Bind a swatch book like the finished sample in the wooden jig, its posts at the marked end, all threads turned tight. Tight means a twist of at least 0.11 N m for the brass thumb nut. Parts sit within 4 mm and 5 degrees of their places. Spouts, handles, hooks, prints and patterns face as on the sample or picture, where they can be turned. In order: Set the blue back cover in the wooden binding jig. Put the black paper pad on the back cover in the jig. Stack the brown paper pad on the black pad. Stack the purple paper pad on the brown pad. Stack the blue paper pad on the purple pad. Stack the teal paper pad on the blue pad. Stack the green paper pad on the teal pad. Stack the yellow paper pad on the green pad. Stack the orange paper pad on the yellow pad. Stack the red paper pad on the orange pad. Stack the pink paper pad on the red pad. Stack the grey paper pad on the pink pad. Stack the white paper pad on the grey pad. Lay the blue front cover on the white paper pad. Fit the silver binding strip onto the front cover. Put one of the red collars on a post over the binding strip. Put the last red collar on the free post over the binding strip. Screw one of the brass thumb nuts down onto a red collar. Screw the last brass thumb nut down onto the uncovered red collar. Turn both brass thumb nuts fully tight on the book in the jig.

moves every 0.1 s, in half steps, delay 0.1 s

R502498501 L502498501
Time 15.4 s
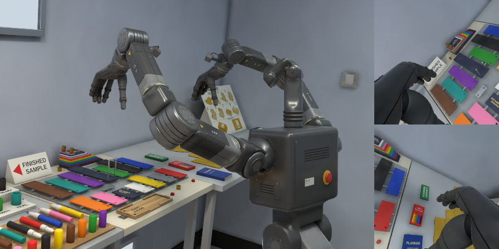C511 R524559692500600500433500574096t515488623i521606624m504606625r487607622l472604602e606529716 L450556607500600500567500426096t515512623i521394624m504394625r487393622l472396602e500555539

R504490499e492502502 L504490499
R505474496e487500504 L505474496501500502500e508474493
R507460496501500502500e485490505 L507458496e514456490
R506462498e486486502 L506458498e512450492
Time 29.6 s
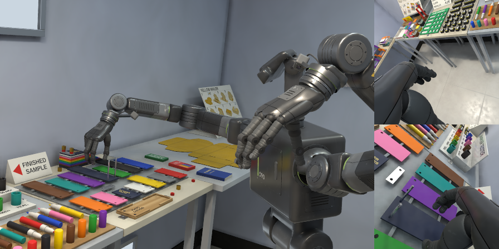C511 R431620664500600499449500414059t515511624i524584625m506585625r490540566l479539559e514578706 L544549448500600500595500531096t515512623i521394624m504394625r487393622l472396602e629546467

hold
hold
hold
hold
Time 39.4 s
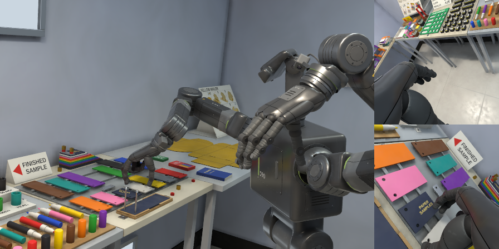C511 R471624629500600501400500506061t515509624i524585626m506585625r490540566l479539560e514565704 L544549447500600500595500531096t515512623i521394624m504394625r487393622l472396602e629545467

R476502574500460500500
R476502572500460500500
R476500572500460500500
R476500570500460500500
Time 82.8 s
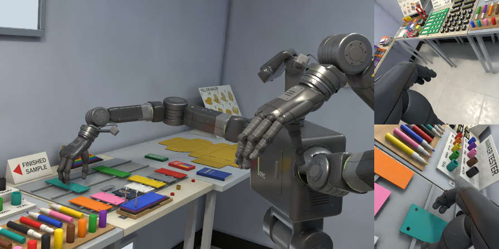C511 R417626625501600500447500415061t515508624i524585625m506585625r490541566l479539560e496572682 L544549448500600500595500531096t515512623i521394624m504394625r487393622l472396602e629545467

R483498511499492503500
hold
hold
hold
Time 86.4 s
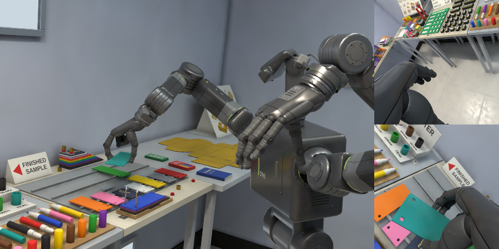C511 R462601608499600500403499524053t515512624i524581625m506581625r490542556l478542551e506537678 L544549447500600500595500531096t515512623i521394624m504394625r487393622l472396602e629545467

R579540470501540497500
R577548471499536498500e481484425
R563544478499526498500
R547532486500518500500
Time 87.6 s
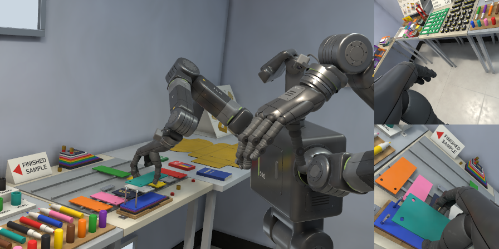C511 R480612601500600500413500550053t515512624i524580625m506581625r490542556l478542551e501534661 L544549447500600500595500531096t515512623i521394624m504394625r487393622l472396602e629545467

R489504483
R488504481
R490504485
R496502493
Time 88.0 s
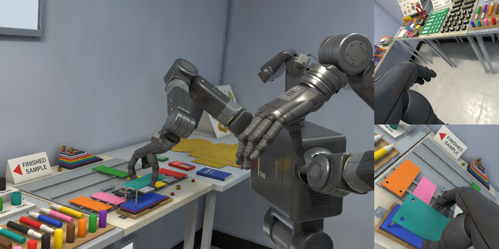C511 R478613597500600500413500550053t515512624i524580625m506581625r490542556l478542551e500535657 L544549447500600500595500531096t515512623i521394624m504394625r487393622l472396602e629545467

R500502500
R502504504
R502506504
R499508503
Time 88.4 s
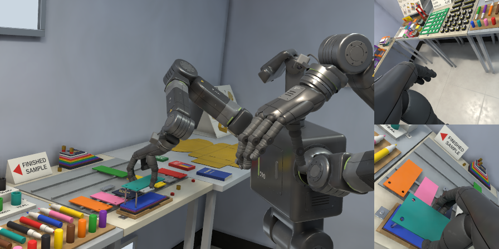C511 R478614597500600500413500550053t515512624i524580625m506581625r490542556l478542551e499536657 L544549447500600500595500531096t515512623i521394624m504394625r487393622l472396602e629545467

R499506503
hold
hold
hold
R501510502
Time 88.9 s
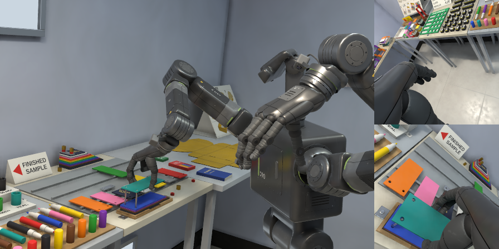C511 R478615597500600500413500550053t515512624i524580625m506581625r490542556l478542551e499536657 L544549447500600500595500531096t515512623i521394624m504394625r487393622l472396602e629545467

R501522502
R501532502t500514498i499493499m501494499r500501499
R501536502e491512487
R501538502
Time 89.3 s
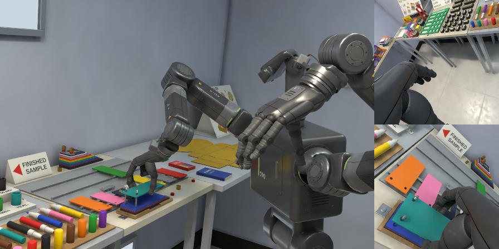C511 R478621597500600500413500550053t515512624i524580625m507581625r490543556l478542551e497539655 L544549447500600500595500531096t515512623i521394624m504394625r487393622l472396602e629545467

R501534502t500510499i499495500m500495499
R501524502t500503500i500498500m500498500
R502516504t500499500i500501500m500501500
R501508502t500499500i500501500m500501500
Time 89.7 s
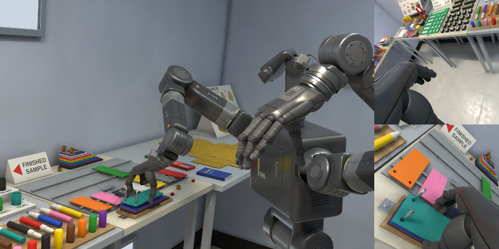C511 R478627597500600500413500550055t515511624i524581625m507581625r490543556l478542551e496541653 L544549447500600500595500531096t515512623i521394624m504394625r487393622l472396602e629545467

R503506501t500499500i500502500m500502500
Rt500498500i500503500m500503500
Rt500497500i500503500
Rt500498500r500499502l500499501
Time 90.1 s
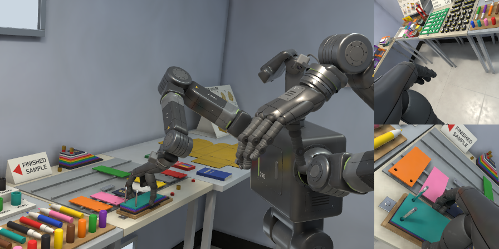C511 R478628596500600500413500550061t515508624i524584625m507585625r490543556l478542551e495542653 L544549447500600500595500531096t515512623i521394624m504394625r487393622l472396602e629545467

Rm499501500
Rr500498506l500499504
R500486504500498500500t500501500r500499504l501499503
R500464504500496500500r500498504l501499506
R491456522500486500500r500500505
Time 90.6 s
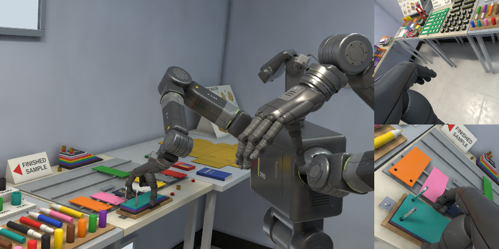C511 R478626597500600501413500549062t515508624i524585625m506585625r490541561l478540554e496541654 L544549447500600500595500531096t515512623i521394624m504394625r487393622l472396602e629545467

R477466554498472501500l500499504e526488590
R467484579498462501500l500500502e529516626
R467496586500458500500r500500502e530548641
R469504582500458500500l501500501e534576641
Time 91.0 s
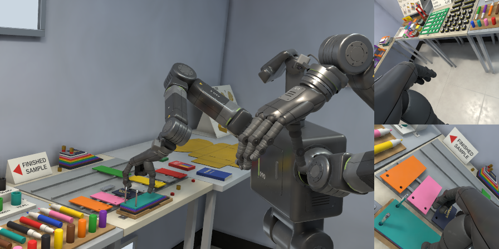C511 R474621607500600500405500530061t515509624i524585625m506585625r490540565l478539559e502543677 L544549447500600500595500531096t515512623i521394624m504394625r487393622l472396602e629545467

R470506575500458500500e544576625
R470504571500458500500e555578616
R471502568501456502500
R473504567501458502500
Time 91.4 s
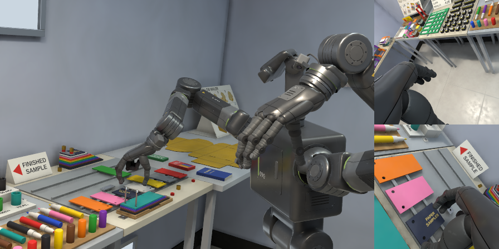C511 R467622622500600500400500501061t515509624i524585625m506585625r490540566l479539560e512559700 L544549448500600500595500531096t515512623i521394624m504394625r487393622l472396602e629546467

R472504565500458500500
R472504565500458500500
R472504565500456500500
R474504564500456500500
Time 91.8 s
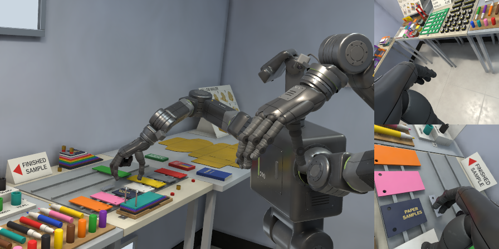C511 R462623635500600500404500472061t515509624i524585625m506585625r490540566l479539560e525568713 L544549448500600500595500531096t515512623i521394624m504394625r487393622l472396602e629545467

R472504565500456500500
R472504565500458500500
R471504568501458502500
R470504571501456502500
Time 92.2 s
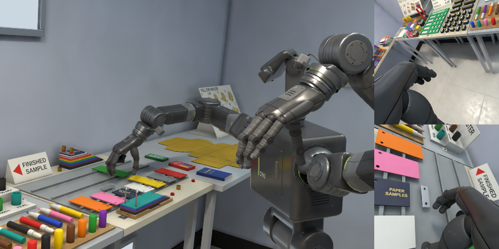C511 R456624648500600500416500445061t515509624i524585625m506585625r490540566l479539560e532574718 L544549448500600500595500531096t515512623i521394624m504394625r487393622l472396602e629545467

R468506576500456500500
R464504580500456500500
R462506586500458500500
R464504580501462502500
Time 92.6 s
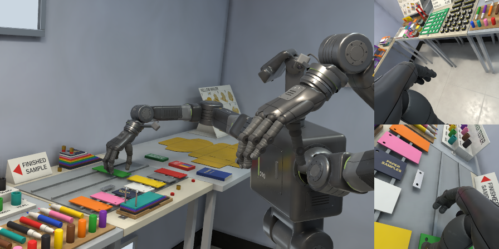C511 R450625664500600500436500423061t515509624i524585625m506585625r490540566l479539560e532575717 L544549448500600500595500531096t515512623i521394624m504394625r487393622l472396602e629545467

R472504565501472502500
R481502543501484502500
R492500520
R497498504500498500500
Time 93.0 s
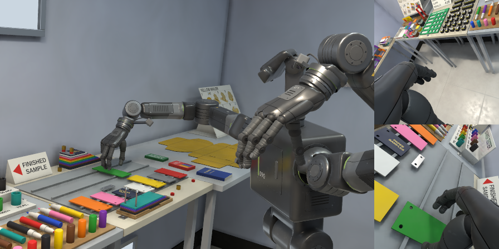C511 R444626676500600499450499413061t515509624i524585625m506585625r490540566l479539560e529574716 L544549448500600500595500531096t515512623i521394624m504394625r487393622l472396602e629545467

hold
hold
hold
hold
R502510499
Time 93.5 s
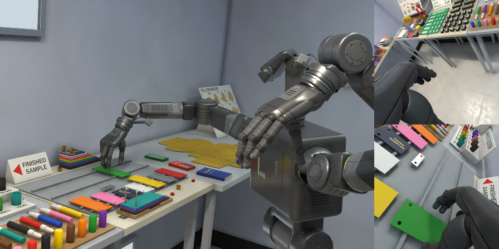C511 R444626676500600499450499413061t515509624i524585625m506585625r490540566l479539560e528574715 L544549448500600500595500531096t515512623i521394624m504394625r487393622l472396602e629545467

R502524499
R502532499500498500500
R502528499t500503500i500497500m500497500
R502516499t500506500i500495500m500495500
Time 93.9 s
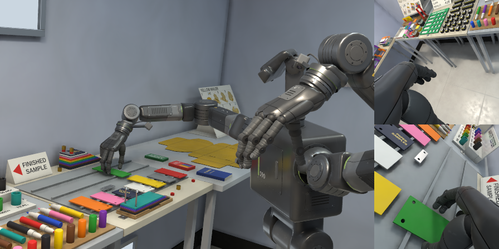C511 R445631676500600499451499413061t515509624i524585625m506585625r490540566l479539560e528574715 L544549448500600500595500531096t515512623i521394624m504394625r487393622l472396602e629545467

R500506500i500495500
Rt501500500i500495500m500495500
Rt500504500i500499500m500499500r500500499
Rt501509500i500497500m500497499r500500497l500500498
R500496500t501516499i499496500m500496499
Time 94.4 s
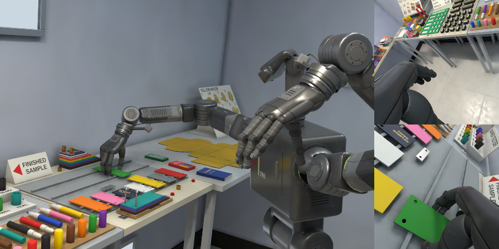C511 R444632676500600499451499413055t515511624i524581625m506581626r490540565l479539559e528575715 L544549448500600500595500531096t515512623i521394624m504394625r487393622l472396602e629545467

R500478500500502500500i499494500m500495499r500500497l501500497
R500452500500506500500i499493500m500493499r500500497l501500497
R500420500500516500500t500513498i500492499r500500497
R502400499500526500500r500500497l500500498
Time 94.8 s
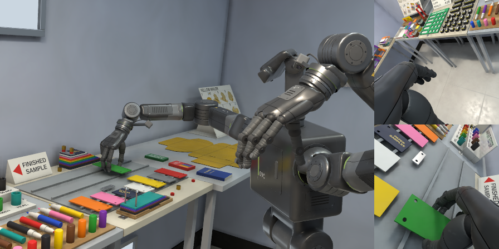C511 R444624676500600499447499415053t515513625i524581626m506581625r490540562l479539556e529574716 L544549448500600500595500531096t515512623i521394624m504394625r487393622l472396602e629545467

R504400489500534500500r500500497l500500498
R509412478502538499500
R516436465502540499500r500501497l500501498
R523456451500542500500
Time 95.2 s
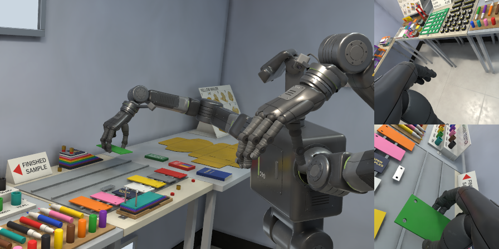C511 R446606672500600500427500432053t515513624i524581625m506581625r490540559l479540553e533573718 L544549448500600500595500531096t515512623i521394624m504394625r487393622l472396602e629545467

R528478439500542500500
R531490431500540500500r500501499l500501498
R533498428500540500500e496490496
R534498425497540499500e489482492
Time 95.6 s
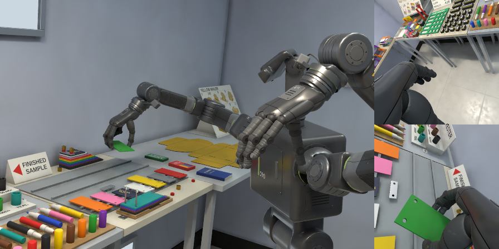C511 R452603659499600501411500455053t515513624i524581625m506581625r490541557l478541551e533573718 L544549448500600500595500531096t515512623i521394624m504394625r487393622l472396602e629545467

R534498425497540499500r499501499l500501499e479472484
R533500428499542498500e467466478
R533498428500542500500e458460469
R533498428500542500500e453452463
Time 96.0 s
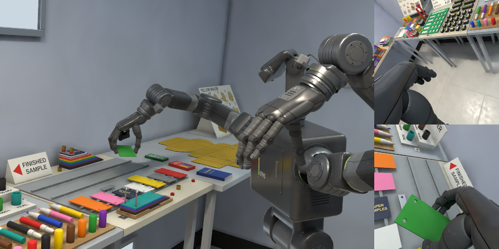C511 R459603644499600500402499482053t515513624i524581625m506581625r490542556l478542551e527567714 L544549448500600500595500531096t515512623i521394624m504394625r487393622l472396602e629545467

R534500425499542498500e445444451
R534500425499542498500e439442441
R535504422500540500500e438436428
R535508422500540500500
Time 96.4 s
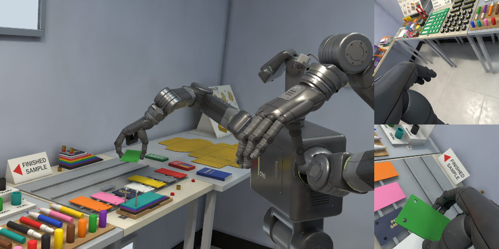C511 R466604629499600500401499510053t515513624i524581625m506581625r490542556l478542550e516555702 L544549448500600500595500531096t515512623i521394624m504394625r487393622l472396602e629545467

R538512419499542498500
R540518413499542498500
R542526408500538500500
R541532411500534500500e447472370
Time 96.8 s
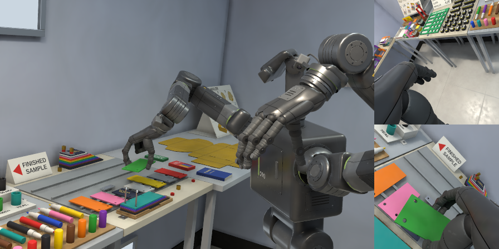C511 R474607612500600501407499537053t515513624i524581625m506581625r490542556l478542550e502545680 L544549448500600500595500531096t515512623i521394624m504394625r487393622l472396602e629545467

R535528427498526501500e463482393
R526518449498518501500e478490424
R513508476
Rt502514499r500501500
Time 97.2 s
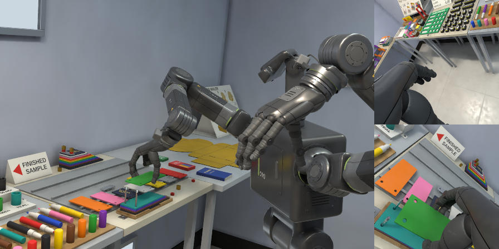C511 R480612600499600501413499550053t515513624i524581625m506581625r490542556l478542550e497543663 L544549447500600500595500531096t515512623i521394624m504394625r487393622l472396602e629545467

R501500502499500498500
hold
R501498502
R498498496
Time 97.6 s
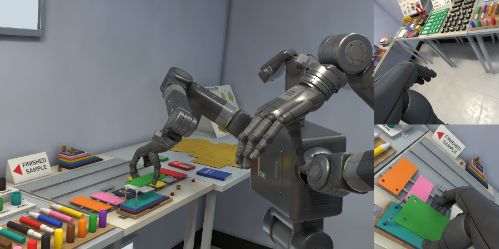C511 R480612600500600500413500550053t516513624i524581625m506581625r490543556l478542550e497543663 L544549448500600500595500531096t515512623i521394624m504394625r487393622l472396602e629545467

R495502489
R492504484500502500500
R491504482
R493502486
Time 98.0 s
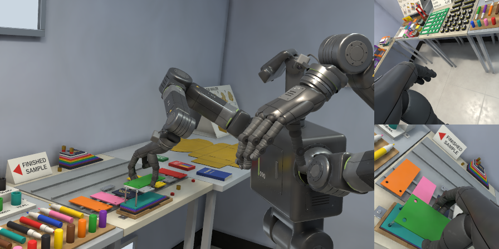C511 R478613597500600501414500551053t516513624i524581625m506581625r490543556l478542550e496543659 L544549447500600500595500531096t515512623i521394624m504394625r487393622l472396602e629545467

R495504494
R498504501498500501500
R500506504
R502506504
